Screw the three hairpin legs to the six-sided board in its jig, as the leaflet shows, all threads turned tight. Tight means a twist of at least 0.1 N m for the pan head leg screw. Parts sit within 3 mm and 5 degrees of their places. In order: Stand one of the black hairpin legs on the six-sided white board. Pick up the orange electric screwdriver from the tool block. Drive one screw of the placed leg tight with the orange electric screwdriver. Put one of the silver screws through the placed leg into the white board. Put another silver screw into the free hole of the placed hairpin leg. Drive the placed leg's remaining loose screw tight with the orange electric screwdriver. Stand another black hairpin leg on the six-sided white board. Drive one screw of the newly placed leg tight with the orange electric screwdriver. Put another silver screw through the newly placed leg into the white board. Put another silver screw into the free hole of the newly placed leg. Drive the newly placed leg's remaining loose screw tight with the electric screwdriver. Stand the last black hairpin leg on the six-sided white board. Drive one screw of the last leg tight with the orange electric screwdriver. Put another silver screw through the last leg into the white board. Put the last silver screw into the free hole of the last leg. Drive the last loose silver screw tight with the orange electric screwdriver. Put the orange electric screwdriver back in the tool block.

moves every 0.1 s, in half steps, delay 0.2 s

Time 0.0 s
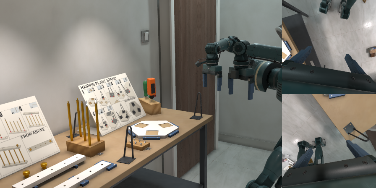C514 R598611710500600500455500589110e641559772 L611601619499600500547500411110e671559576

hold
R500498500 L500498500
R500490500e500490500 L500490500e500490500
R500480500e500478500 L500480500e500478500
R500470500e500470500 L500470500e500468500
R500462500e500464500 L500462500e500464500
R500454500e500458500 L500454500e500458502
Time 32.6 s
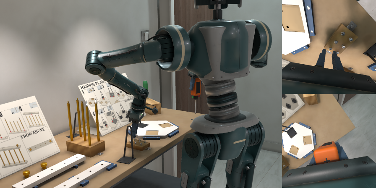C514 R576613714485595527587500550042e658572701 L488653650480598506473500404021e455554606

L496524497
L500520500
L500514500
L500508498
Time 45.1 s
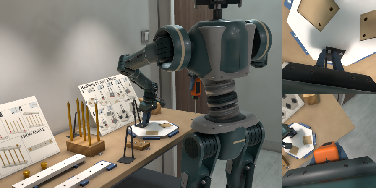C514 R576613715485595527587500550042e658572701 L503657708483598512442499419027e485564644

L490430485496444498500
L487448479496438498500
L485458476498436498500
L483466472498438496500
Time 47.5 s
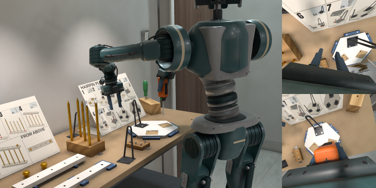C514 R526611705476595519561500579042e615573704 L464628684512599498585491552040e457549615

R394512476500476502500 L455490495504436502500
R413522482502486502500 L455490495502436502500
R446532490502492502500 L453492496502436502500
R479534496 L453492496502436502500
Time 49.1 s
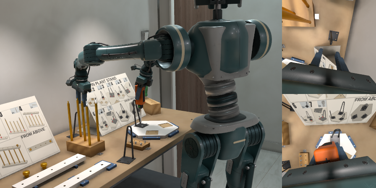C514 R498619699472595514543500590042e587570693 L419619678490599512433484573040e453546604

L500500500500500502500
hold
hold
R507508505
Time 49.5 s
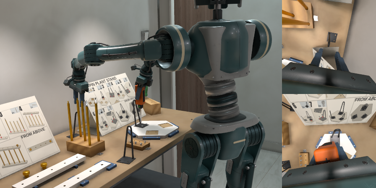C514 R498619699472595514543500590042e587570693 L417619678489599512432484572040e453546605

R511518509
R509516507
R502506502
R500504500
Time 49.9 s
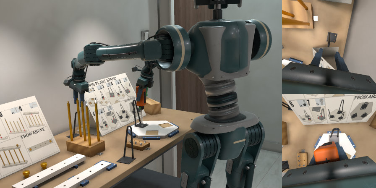C514 R499622700472595514544500590042e589571694 L417619678489599512432484572040e453546605

R500504498
R502504500
R500506500
R500510500
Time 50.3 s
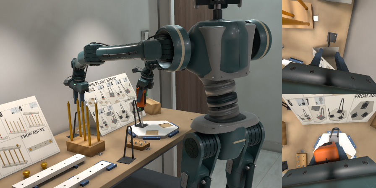C514 R499623700472595514543500590042e589572693 L417619678489599512432484572040e453546605

R500512500
R500516500
R500520502
R500522502
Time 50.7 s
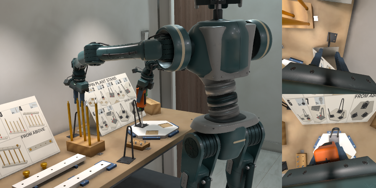C514 R499623700472595514543499590042e589572693 L418619678489599512432484572040e453546605

hold
R500522502498502500500
hold
R500522500
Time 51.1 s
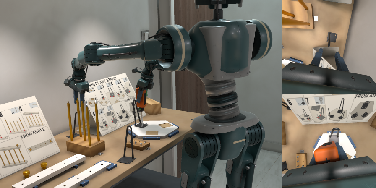C514 R499623700472595514543499590042e588572693 L418619678489599512432484572040e453546605

R500522500498500500500
hold
hold
R500522500
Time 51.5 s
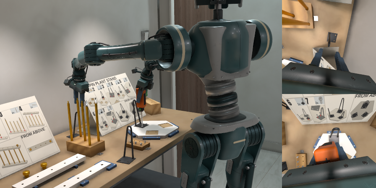C514 R499624700472595514544499590042e588572693 L418619678489599512432484572040e453546605

hold
R500522500
hold
R502522502
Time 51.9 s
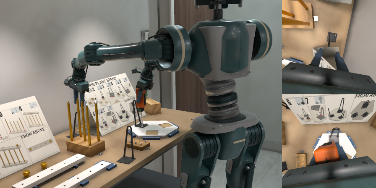C514 R499624700473595514543499590042e588572693 L418619678489599512432484572040e453546605

hold
R500522500
R500522500
hold
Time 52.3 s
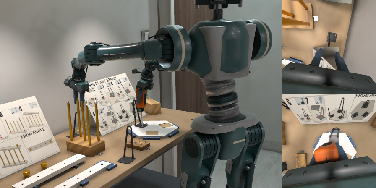C514 R499624701472595514543499590042e588572693 L418619678489599512432484572040e453546605

hold
R500522500
hold
R502522500
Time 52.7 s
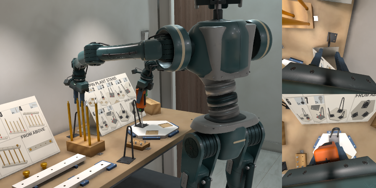C514 R499624700473595514543499590042e588572693 L418619678489599512432484572040e453546605

hold
hold
hold
R500520502
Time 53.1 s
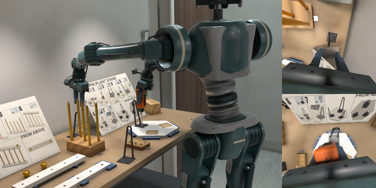C514 R499625700472595514543499590041e588572693 L418619678489599512432484572040e453546605

hold
hold
hold
hold
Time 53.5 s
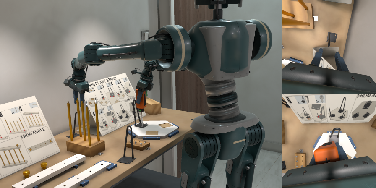C514 R499625700472595514541499591042e588572693 L418619678489599512432484572040e453546605

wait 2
R500512500498492500500
R500504498498480500500
R500498498498484500500
R502492498e504504500
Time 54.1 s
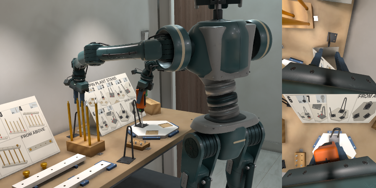C514 R499625700472595512537499593042e588572693 L418619678489599512432484572040e453546605

R500482498
R502476500
R508480513500504500500
R517490524500508500500
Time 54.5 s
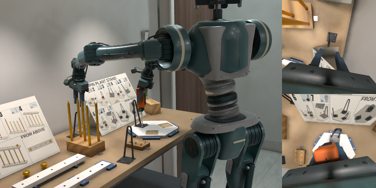C514 R499623700471595510533500594042e589572693 L417619678489599512432484572040e453546605

R524494531500510500500
R526496531500510500500
R521498526500508500500 L500500500
R514498518500506498500
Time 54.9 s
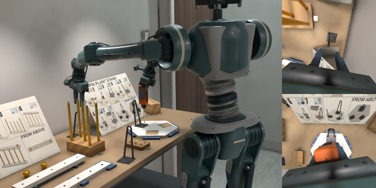C514 R503621705472595512538500592042e592571696 L417619678489599512432484572040e453546605

R505498509
hold
hold
hold
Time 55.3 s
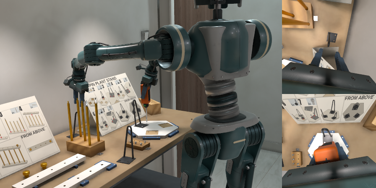C514 R505621709473595513542500591042e594571697 L417619678489599512432484572040e453546605

hold
R498504500
R496508500
R496508500
R498506498
R500506498
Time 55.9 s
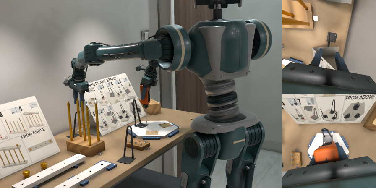C514 R505622709473595513541500591042e594571697 L417619678489599512432484572040e453546605

R502508500
R500508500
R500510500
R500514500
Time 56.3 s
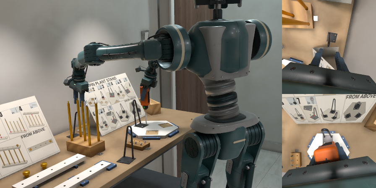C514 R505624709473595513541500591042e594571697 L417619678489599512432484572040e453546605

R500516500
R500518500
hold
R500518502
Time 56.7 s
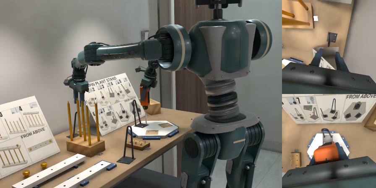C514 R504624709473595513541499591042e593571696 L418619678489599512432484572040e453546605

hold
R500518502
hold
R500518500
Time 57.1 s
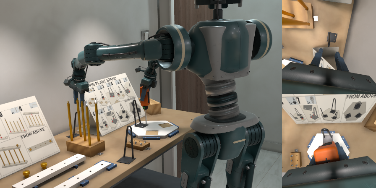C514 R504624709473596513541499591042e593571696 L418619678489599512432484572040e453546605

R500518500
hold
R500518502
R500518502
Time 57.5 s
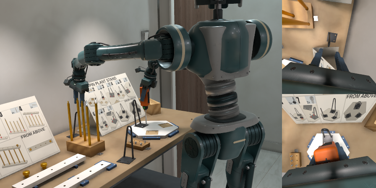C514 R504624709473596513541499591042e593571696 L418619678489599512432484572040e453546605

hold
R500518500
R500518500
hold
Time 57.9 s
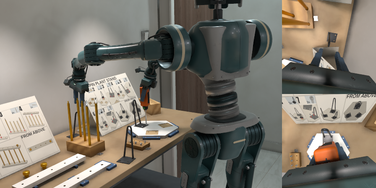C514 R504624709473596513541499591042e593571696 L418619678489599512432484572040e453546605

R500518502
R500518502
hold
R500518500
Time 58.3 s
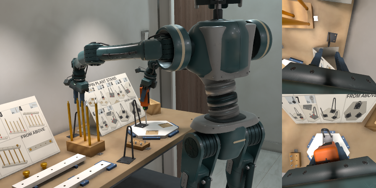C514 R504625709473596513541499591042e593571696 L418619678489599512432484572040e453546605

R500518500
hold
R500518502
hold
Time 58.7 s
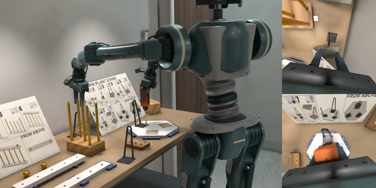C514 R504625709473596513541499591042e593572696 L418619678489599512432484572040e453546605

hold
hold
hold
hold
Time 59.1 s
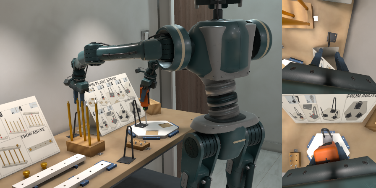C514 R504625709473596513541499591042e593572696 L418619678489599512432484572040e453546605

hold
hold
hold
hold
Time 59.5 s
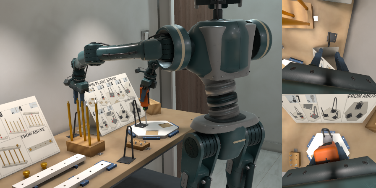C514 R504625709473596512539499592042e593571696 L418619678489599512432484572040e453546605

R500510500500492502500 L489526491498496500500
R500504498500482502500 L482550484498492500488
R498498500498484502500 L483558492
R498492500 L490552501500498500500
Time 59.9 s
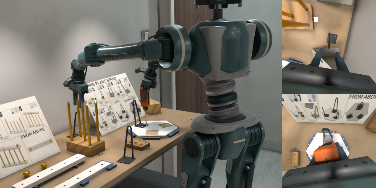C514 R504625709472595511535499594042e593571696 L416622676489599511431485571040e453547605

R500482500 L495540505
R502474498 L496530502
R520472500e520500512 L498522502
R542474499 L500514502500500500472
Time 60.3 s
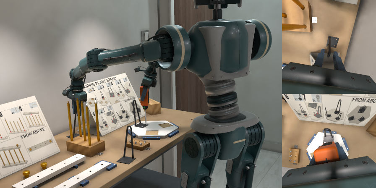C514 R504623709471595509530500595042e594571697 L414633676489599510430485570028e455552609

R574478497500504500500 L500506500
R600482496500506500500
R618488496500506500500
R628492495500506498500e621512518
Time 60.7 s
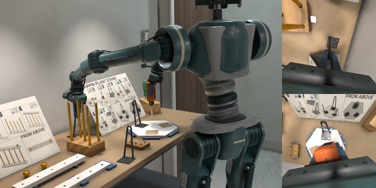C514 R516617708471595510532500595042e603571701 L414635676489599510430485570008e456554610

R628494493498506498500
R630496493498506498500
R630496495500506500500
R626496495500506500500
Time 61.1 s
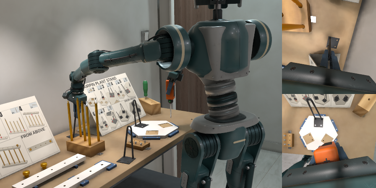C514 R543615707471595511536500593042e628573706 L414635676489599510430485570008e456554610

R620496494498506498500
R608496493498504498500
R584498496
R556498497
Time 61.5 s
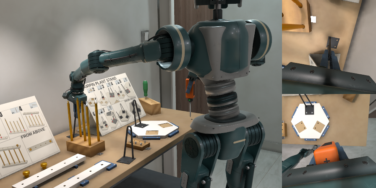C514 R570614705472595512540500592042e656570703 L414635676489599510430485570008e456554611

R526498499
R508498499
hold
hold
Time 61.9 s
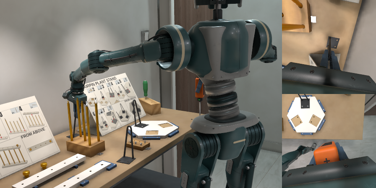C514 R580614705472595512540500591042e669565698 L414635676489599510430485570008e456554610

L500478500
L502452500
L507422495500504500500e484452470
L518404486500508500500e480440454
L541404469500518500500
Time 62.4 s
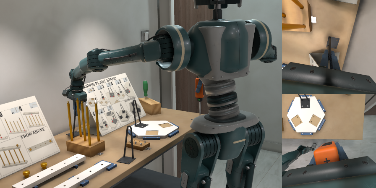C514 R580614705472595512540500591042e669565698 L414631676489599510430485570008e455552609

L565418452500526500500
L585446437500530498500
L597470432500534498500
L603490433500534498500
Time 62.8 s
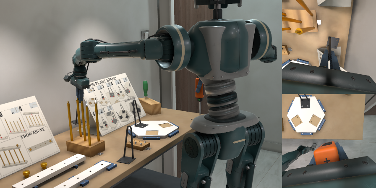C514 R580614705472595512540500592042e669565698 L422611671490599511439485578008e451540595

L609498437500534498500
L615504450500532498500
L623508465500534498500
L623512485500534500500
